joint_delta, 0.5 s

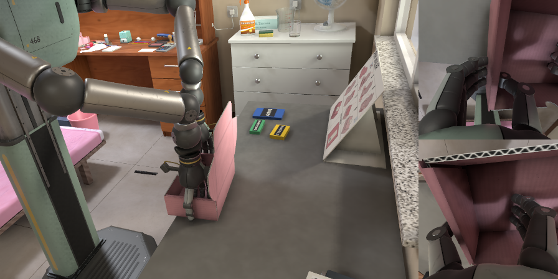R joints 69 11 -100 59 -68 -11 43, 568 -82 781, 0 -1 -100, -7 100 -1, 87, tips 0 -53 145, 23 49 147, 0 52 147, -23 49 147. L joints 82 23 -123 89 -47 -10 -110, 519 110 793, 11 -9 -99, 7 -99 9, 4, tips 0 14 142, 23 -7 145, 0 -7 145, -23 -7 145. Torso joints 813. Base. Camera 935 -779 1439, -35 80 -49, 93 35 -10

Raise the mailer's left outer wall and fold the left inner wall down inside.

R496482489478494496499498t500500500i500503501m500498500r500505500 L496478499480487501508496t500482492i500512495m500512495r500509496 T499 B500500500
